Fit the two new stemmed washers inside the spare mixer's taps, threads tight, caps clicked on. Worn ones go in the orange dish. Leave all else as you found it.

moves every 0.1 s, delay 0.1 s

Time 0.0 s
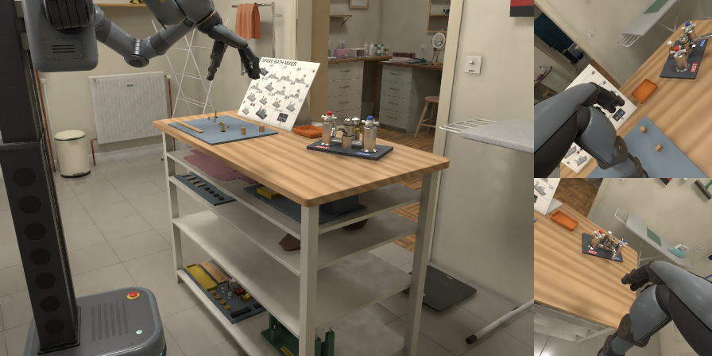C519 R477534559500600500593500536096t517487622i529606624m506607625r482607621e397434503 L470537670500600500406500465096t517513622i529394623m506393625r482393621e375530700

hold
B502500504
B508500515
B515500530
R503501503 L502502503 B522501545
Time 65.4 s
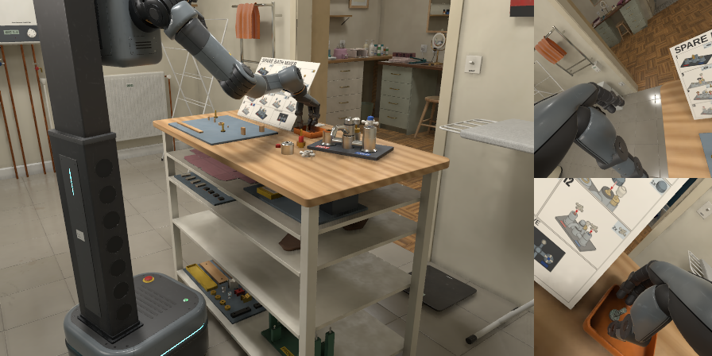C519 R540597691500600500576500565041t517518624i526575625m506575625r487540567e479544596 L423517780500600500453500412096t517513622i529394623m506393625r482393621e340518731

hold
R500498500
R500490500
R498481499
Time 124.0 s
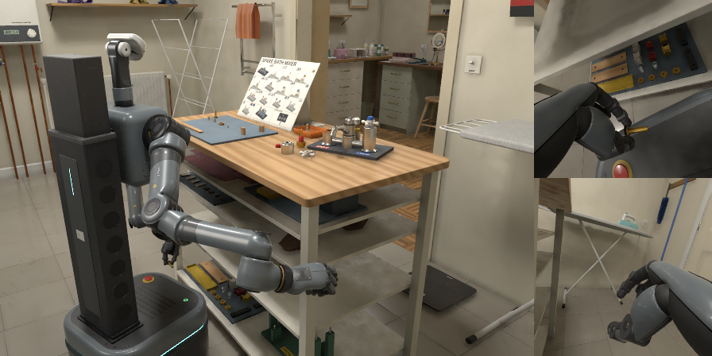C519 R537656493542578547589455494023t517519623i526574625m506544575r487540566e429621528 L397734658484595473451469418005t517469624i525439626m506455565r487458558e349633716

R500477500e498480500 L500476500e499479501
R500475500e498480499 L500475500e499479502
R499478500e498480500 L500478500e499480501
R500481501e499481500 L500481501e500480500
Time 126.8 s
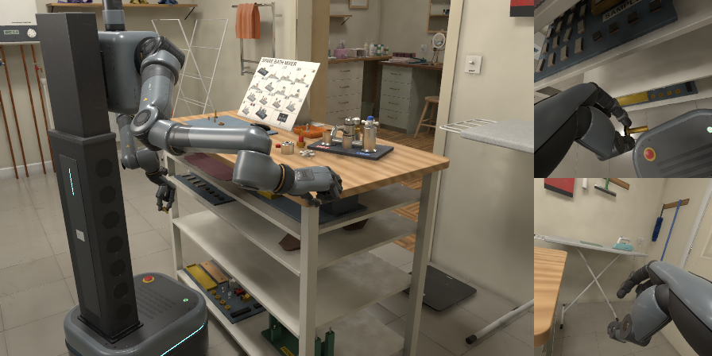C519 R537596493542578547589456494023t517519623i526574625m506544575r487540566e429563528 L397674658484595473451469418005t517469624i525439626m506455565r487458558e349575716

R500479500e499479500 L500479500e500479500
R500479500e500480500 L500480500e500480500
R500480500e500480500 L500480500e500480500
R500481501e500480500 L500480500e500480500
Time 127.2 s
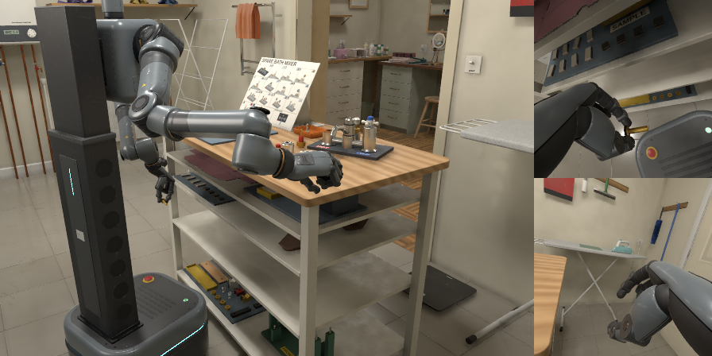C519 R536587493542578547589456494023t517519623i526574625m506544575r487540566e429555528 L397665658484595473451469418005t517469624i525439626m506455565r487458558e349566716

R500480500e500480500 L500480500e500480500
R500480500e500480500 L500481500e500480500
R500479500e500480500 L500480500e500480500
R500479500e499480500 L500480500e500480500
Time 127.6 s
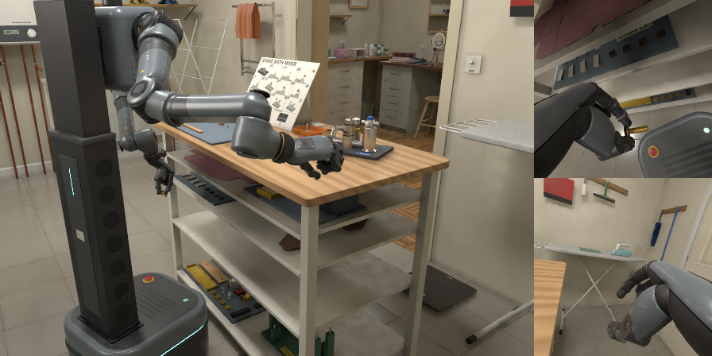C519 R536579493542578547589456494023t517519623i526574625m506544575r487540566e429546528 L397656658484595473451469418005t517469624i525439626m506455565r487458558e349558716

R500480500e500481500 L500480500e500480500
R500482500e500481501 L500481500e500480500
R500482500e500481501 L500482500e500480499
R500483500e500480501 L500483500e501481499
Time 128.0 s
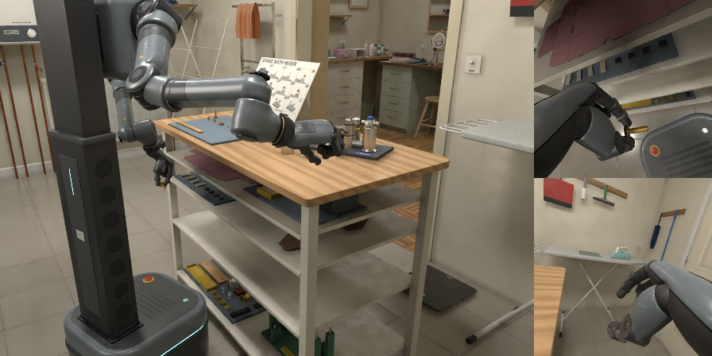C519 R536570493542578547589456494023t517519623i526574625m506544575r487540566e429537528 L397647658484595473451469418005t517469624i525439626m506455565r487458558e349549716

R500486500e501483501 L499486500e501483498
R500489500e501487501 L499489500e500487499
R500493500e500492500 L500493500e500492499
R500496500
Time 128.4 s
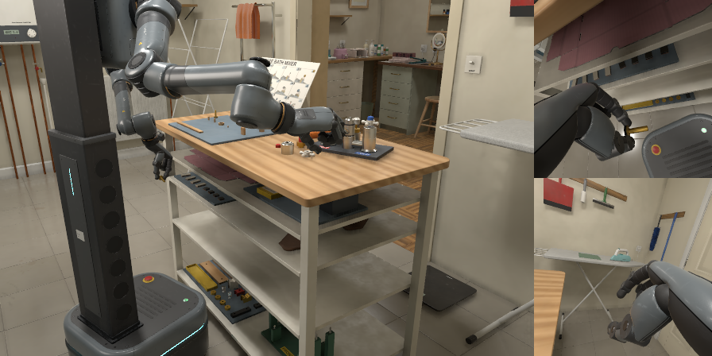C519 R536564493542578547589455494023t517519623i526574625m506544575r487540566e429530528 L397641658484595473451469418005t517469624i525439626m506455565r487458558e349542716

L500498500
hold
hold
hold
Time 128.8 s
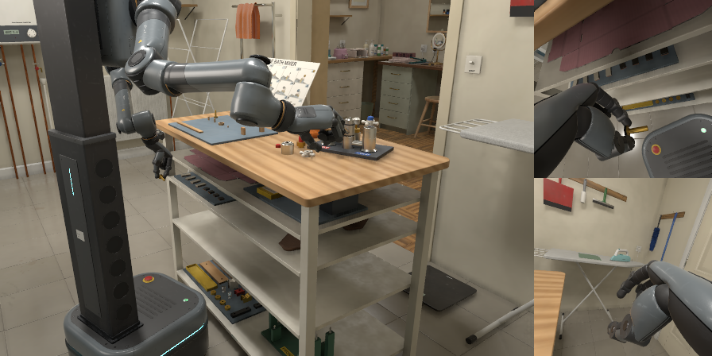C519 R537563493542578547589456494023t517519623i526574625m506544575r487540566e429529528 L397640658484595473451469418005t517469624i525439626m506455565r487458558e349541716

Le491503497
Le476510490
Le466515484
Le464515480
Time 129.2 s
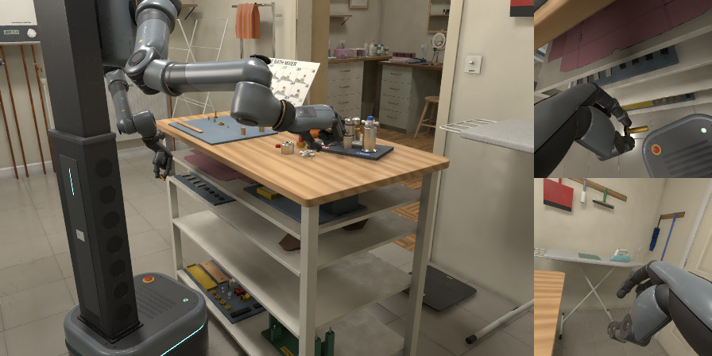C519 R537563493542578547589456494023t517519623i526574625m506544575r487540566e429529528 L397640658484595473451469418005t517469624i525439626m506455565r487458558e344543714

L499500499e465514477
Le467513474
Le469512472
Le471511470
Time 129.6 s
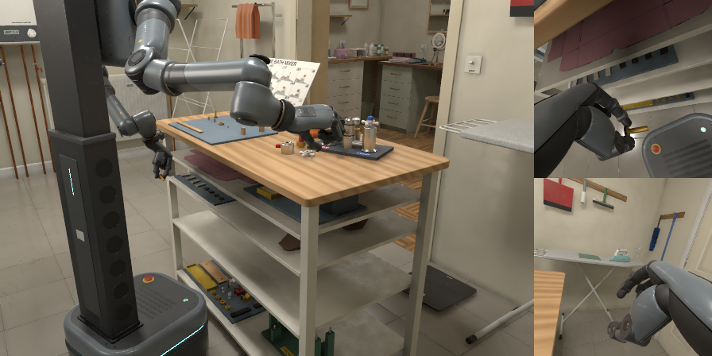C519 R536563493542578547589456494023t517519623i526574625m506544575r487540566e429529528 L397640658484595473451469418005t517469624i525439626m506455565r487458558e329549704

L499500500e473510468
L499500499e475509465
L500500499500501500500e478508463
L500500499e482506464
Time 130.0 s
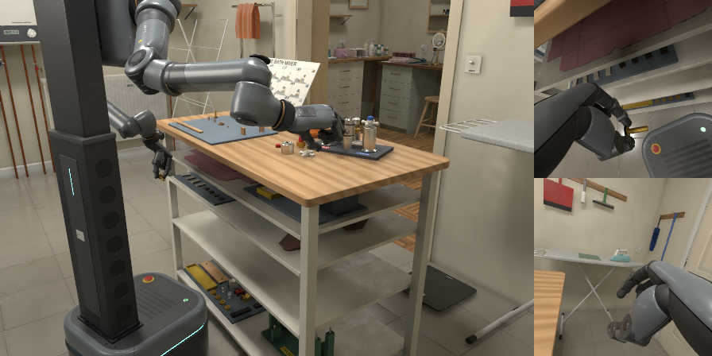C519 R536563493542578547589456494023t517519623i526574625m506544575r487540566e429529528 L397640658484595473451468418005t517469624i525439626m506455565r487458558e317554690

L499500500e489503477
hold
Lt503493498i499509497
hold
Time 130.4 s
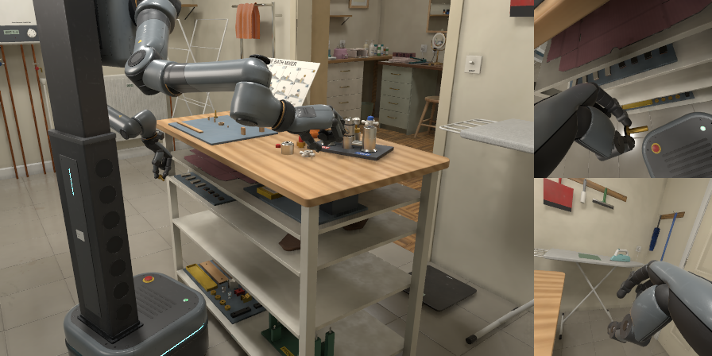C519 R536563493542578547589456494023t517519623i526574625m506544575r487540566e429529528 L397640658484595473451469419005t517469624i525439626m506455565r487458558e312555680

hold
hold
Rt500495501i501506502m500500507
Rt500485501i502517502m500506525
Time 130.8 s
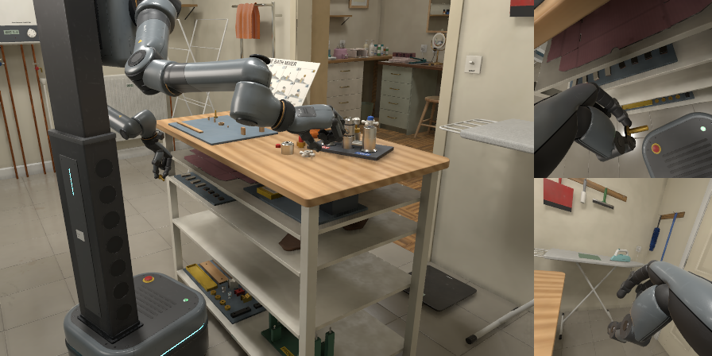C519 R536563493542578547589456494025t517518624i526576625m506544576r487540566e429529528 L397640658484595473451469419006t518470624i525440625m506455565r487458558e312555680

Rt500475500i502526500m500531544
Rt500474498i502524497m500555541
Rt500482497m500551522
Rm500535504
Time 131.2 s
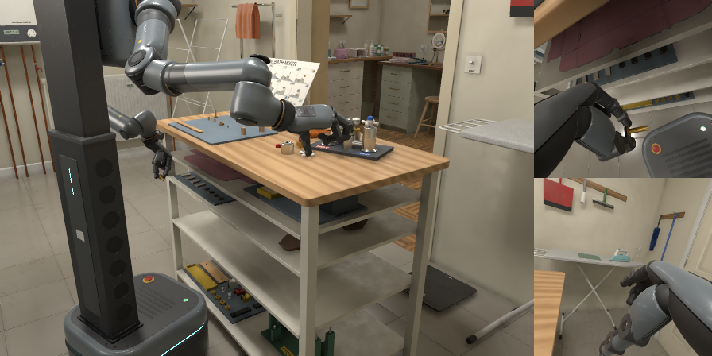C519 R537563493542578547589456494092t517490623i529604624m506592625r487540566e429529528 L397640658484595473451469419006t518470624i525440625m506455565r487458558e312555680

Rm500515499
hold
R500499503t500503501i500496501m500494500 L499498502499499500500
R502499512499498501500t500509502i499491501m500488500 L495492509496499500500
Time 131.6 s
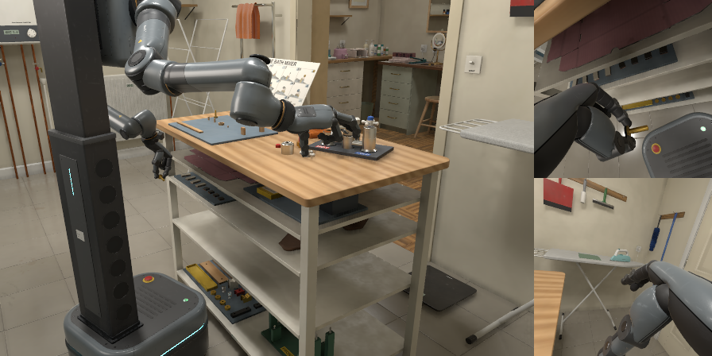C519 R537563493542578547589456494096t517487622i529605624m506606624r487540566e429529528 L397640658484595473451469419006t518470624i525440625m506455565r487458558e312555680

R504498524498495502500t500511501i499489500m500488500 L490485517492499499500
R507496538496491503500t500511501i499491499m500488500 L486476527487498498500
R509495547495489503500t500512500i499492499m500488500 L482470535484497499500t501492498i500507497e472467534
R509494552494488504500t500512500i499489500m500488500 L480467538482497499500
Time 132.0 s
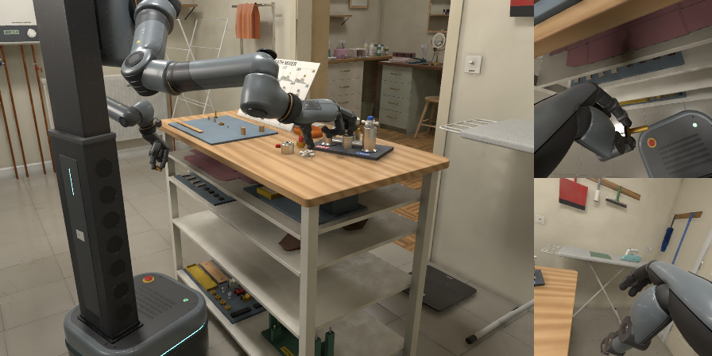C519 R539562509533582547591459507071t517502624i527590625m506588624r487540566e426530529 L391630669486589456453455424006t517470624i525440625m506455565r487458558e302545690

R510495553494488504500t500511500i499488500m500488500 L479465539481497498500
R510495553495487504500t500511500i499490500m500495500e504493496 L479465539481498498500
R510495553495487504500t500503500i500495500m500495500 L480466539482498498500
R510495553494488504500t500503500i500497500 L480466539482497499500
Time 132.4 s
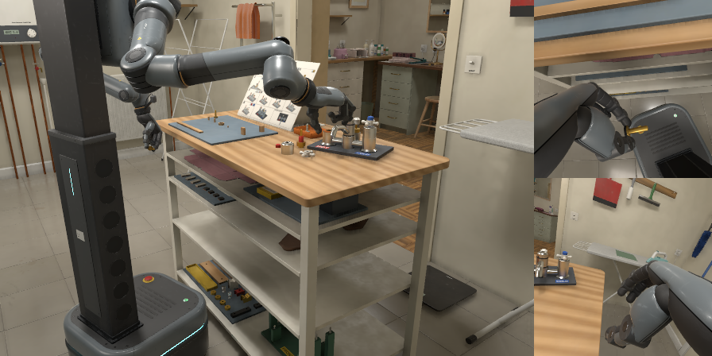C519 R542560529521587545590465525048t517514624i526578625m506578625r487540566e427528528 L383617683490576436454439435006t517470624i525440625m506455565r487458558e294529702

R511495554494488504500t500503500m500498500 L479465540481497499500
R511495554495487504500t500499500 L479465539481497499500
R510495554495487504500t500507499i500496499m500496499r500500499 L481466539481497498500
R510495554494488504500t500501500i500499500m500499500r500500501e526488498 L484469536481497498500
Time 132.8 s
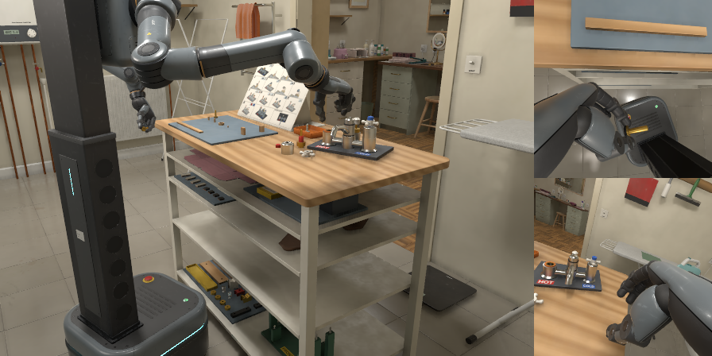C519 R546558553507592540585474545045t517515624i526576625m506576624r487540566e433525526 L374601699495556417455425452006t517470624i525440625m506455565r487458558e291506713

R509495555494488504500t500502500i500501500m500501500e529487500 L491470531482498497500
R507495554495487504500r500500501e531489503 L501469527486502495500
R505495554495487504500 L512468523492506492500
R502495555494487504500 L525468517497510489500
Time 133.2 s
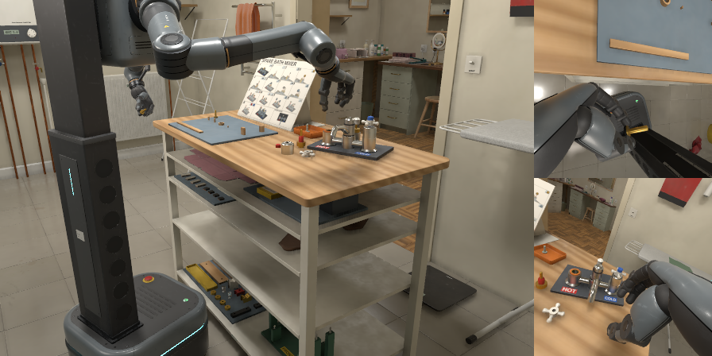C519 R549556577494595531576484563042t517517624i526576625m506576624r487540567e446520527 L372587711497536407450419470006t517470624i525440625m506455565r487458558e293498716

R499495556494487504500 L535470511500513487500
R495495555494486505500 L543474506501513487500
R492494555494487504500 L547478503500510487500
R488495553495488502500e526486512 L544485500496504488500
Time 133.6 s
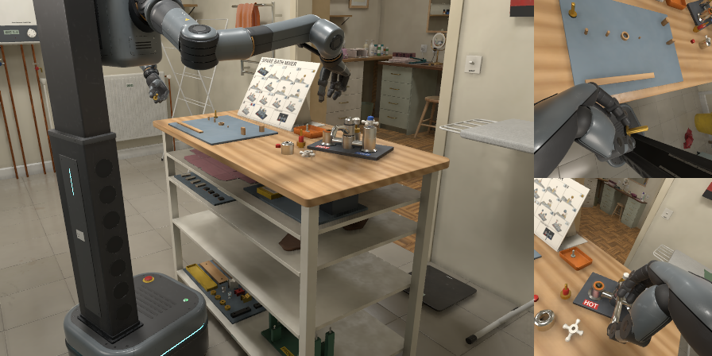C519 R547554601482596519562496578042t517517624i526576625m506576624r487540567e461515531 L388575715487538408431431481006t517470624i525440625m506455565r487458558e299504720

R484495552497489499500e520488510 L541491497493498489500
R479494551499491497500e516491509 L543495494490494489500
R476494549499492497500 L546498492489492489500
R474495548500492496500 L549500491488491489500
